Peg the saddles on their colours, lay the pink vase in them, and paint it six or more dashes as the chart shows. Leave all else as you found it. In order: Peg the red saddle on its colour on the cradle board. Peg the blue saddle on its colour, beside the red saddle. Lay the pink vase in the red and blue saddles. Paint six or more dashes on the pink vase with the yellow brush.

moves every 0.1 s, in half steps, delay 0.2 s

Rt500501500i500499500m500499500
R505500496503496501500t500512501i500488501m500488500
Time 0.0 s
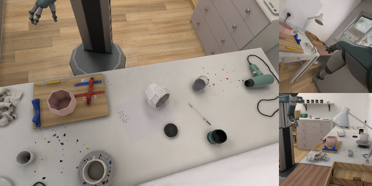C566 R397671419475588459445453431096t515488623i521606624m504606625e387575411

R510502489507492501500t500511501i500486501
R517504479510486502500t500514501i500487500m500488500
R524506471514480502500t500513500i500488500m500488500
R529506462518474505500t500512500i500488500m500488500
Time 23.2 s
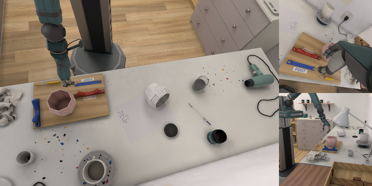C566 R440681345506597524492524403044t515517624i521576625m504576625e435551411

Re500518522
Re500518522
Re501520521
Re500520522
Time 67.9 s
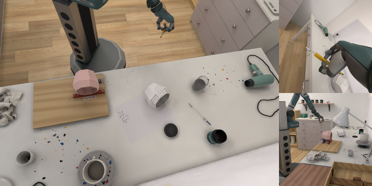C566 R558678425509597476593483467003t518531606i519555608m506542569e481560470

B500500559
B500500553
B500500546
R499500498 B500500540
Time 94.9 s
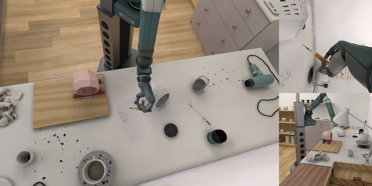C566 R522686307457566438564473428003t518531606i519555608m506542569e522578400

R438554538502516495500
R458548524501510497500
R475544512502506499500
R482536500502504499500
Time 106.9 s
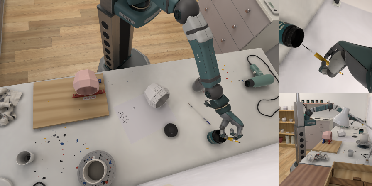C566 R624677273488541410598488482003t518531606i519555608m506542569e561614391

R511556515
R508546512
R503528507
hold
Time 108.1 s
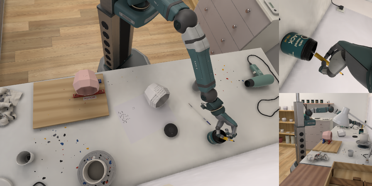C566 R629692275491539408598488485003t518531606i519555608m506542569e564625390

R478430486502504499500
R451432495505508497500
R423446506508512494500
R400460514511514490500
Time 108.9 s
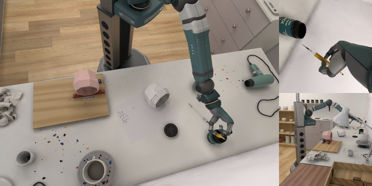C566 R606673276483548414594483472003t518531606i519555608m506542569e555601393

R384484526510520489500
R384488526510520489500
R383494529511520490500
R385504533509520491500
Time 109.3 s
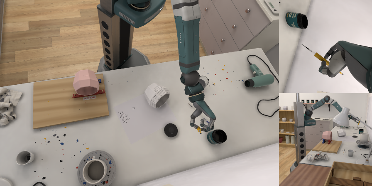C566 R582669282476556420588478458003t518531606i519555608m506542569e545588396

R387512538508520489500
R392522543506520490500
R394532543506520493500
R400542545505518496500
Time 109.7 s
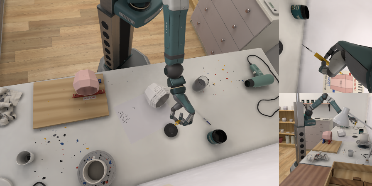C566 R560671289470563428579475445003t518531606i519555608m506542569e536580400

R403548548505518496500
R407552551503518496500
R407554551503518496500
R409554550503518496500
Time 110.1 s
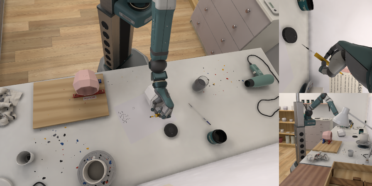C566 R540680299464566434571474435003t518531606i519555608m506542569e529578401

R409552552502518495500
R410552554502520495500
R411552551502520495500
R419548548503518496500
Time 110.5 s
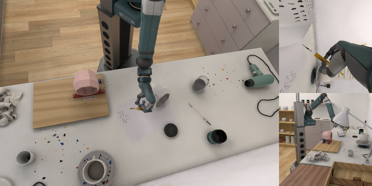C566 R521691310458568440561472426003t518531606i519555608m506542569e522580398

R431544542503516496500
R454540529502510499500
R473540513500506500500
R480534500500504500500
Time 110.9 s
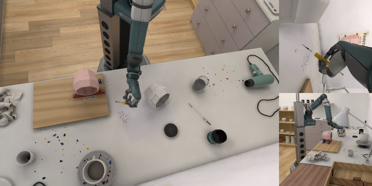C566 R506701319454571446551472419003t518531606i519555608m506542569e515584395

R480526494500504500500
R480514494500504500500
R482504495500504500500
R481500498
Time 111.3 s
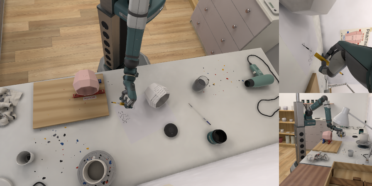C566 R502707319452571448549472417003t518531606i519555608m506542569e512590391

R482498500500504500500
R495490504500500500500
R508480507
R506468508
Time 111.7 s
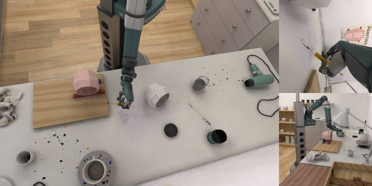C566 R498707318451571449546472416003t518531606i519555608m506542569e511590391

R492460506502502499500
R468452511503508496500
R447446519502514495500
R428438525504518494500
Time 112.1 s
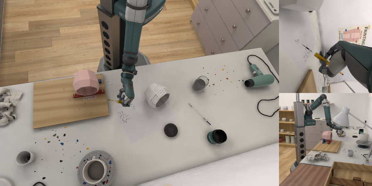C566 R498700320451571450546472416003t518531606i519555608m506542569e511585394

R416434529504522494500
R411430531503524492500
R409428532503524492500
R408428535505524491500
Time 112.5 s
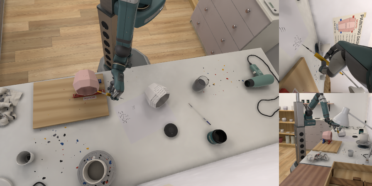C566 R483688325448574458533472410003t518531606i519555608m506542569e507575405

R407430537505524491500
R404440541504526489500
R401452547505530487500
R398468555504532485500
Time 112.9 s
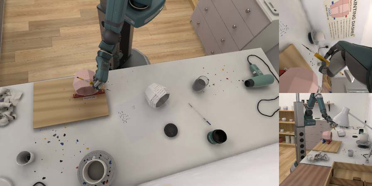C566 R465674332447579469516473405003t518531606i519555608m506542569e503565419

R397484562505534482500
R400498565504534480500
R405504565504534480500
R416508560503532483500
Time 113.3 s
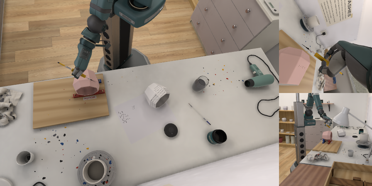C566 R448668342451585481494475403003t518531606i519555608m506542569e500561429

R430510553502528486500
R452522538500518491500
R471530523500510496500
R487524510501504497500
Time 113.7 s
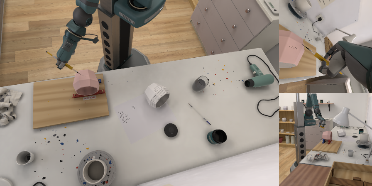C566 R430670355460592493468480407003t518531606i519555608m506542569e495561432

R495508503500502500500
hold
hold
hold
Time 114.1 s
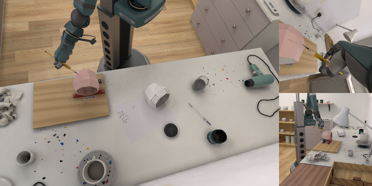C566 R428674357461592495465480409003t518531606i519555608m506542569e492563430

R507500501
R513502500500498500500
R517502499
R516504497500498500500
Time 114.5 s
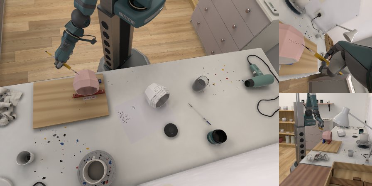C566 R428674357461592495465480408003t518531606i519555608m506542569e492563430

R508510498
R500514500
R496512500
hold
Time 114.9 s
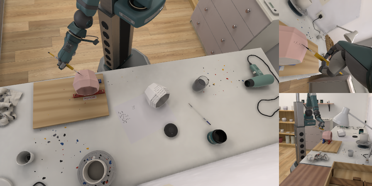C566 R431676356461592494466480408003t518531606i519555608m506542569e493563430

R500500496
R501498493
hold
R501498497
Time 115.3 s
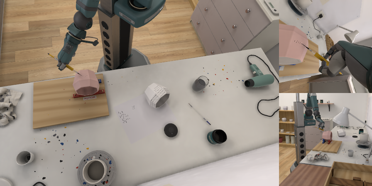C566 R430677356461592494466480408003t518531606i519555608m506542569e492564429

R504490500500498500500
R505484502
R496488506500502500500
R487498510500504500500
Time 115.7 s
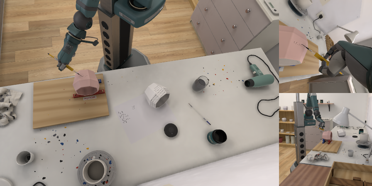C566 R431675355461592494467480408003t518531606i519555608m506542569e492563429

R486502509
R494502505
hold
hold
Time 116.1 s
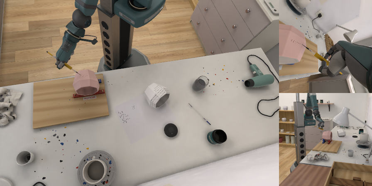C566 R429675357461592494466480408003t518531606i519555608m506542569e493563430

hold
R496508500
R494514501500502500500
R496512500
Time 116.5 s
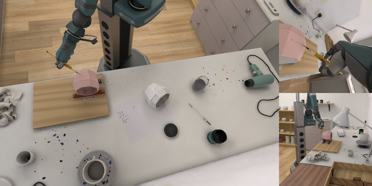C566 R429675357461592494465480408003t518531606i519555608m506542569e492563430

R499504498
R501498493500498500500
R501498488
R502498490
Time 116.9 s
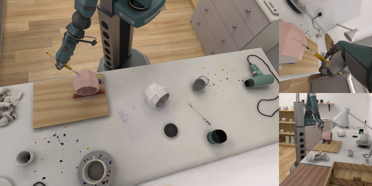C566 R428677357461592494465480409003t518531606i519555608m506542569e491564429

hold
R504490498
R504484500
R501488506
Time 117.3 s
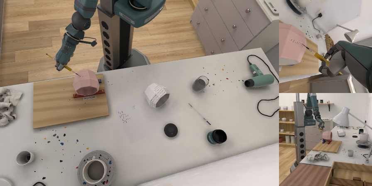C566 R428676355462592494466480408003t518531606i519555608m506542569e491564428

R494500512500502500500
R489510510
R489516505500502500500
R494512501
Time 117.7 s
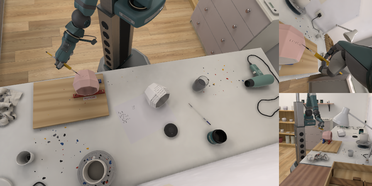C566 R428675357461592494465480409003t518531606i519555608m506542569e492563430

R497504499
R501498493
R501498488500498500500
R502498490
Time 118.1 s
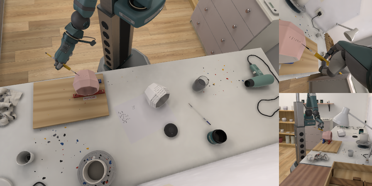C566 R427677357461592495464480409003t518531606i519555608m506542569e491564429

hold
R504490500
R506482499
R506470499
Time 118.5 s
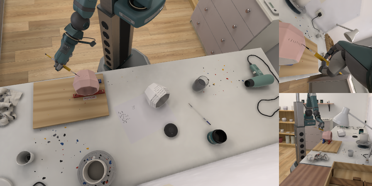C566 R427676355461592494465480408003t518531606i519555608m506542569e491564428

R503462501
R500458500
R500460500
R500474500502500499500
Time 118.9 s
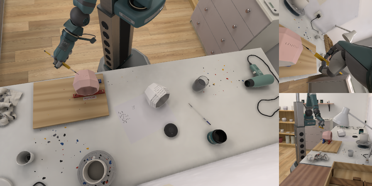C566 R428671355462592494465480408003t518531606i519555608m506542569e494562431

hold
hold
hold
B498500502
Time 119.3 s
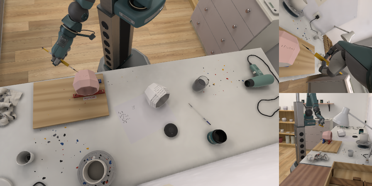C566 R428666355462592495465480408003t518531606i519555608m506542569e496560434

B491500507
R500500500 B481500514
B471500517
B462500519
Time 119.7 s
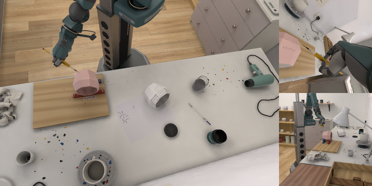C566 R430666354462592494468480407003t518531606i519555608m506542569e496560435

B454500525
R502500499 B446500533
B440499540
B435499547
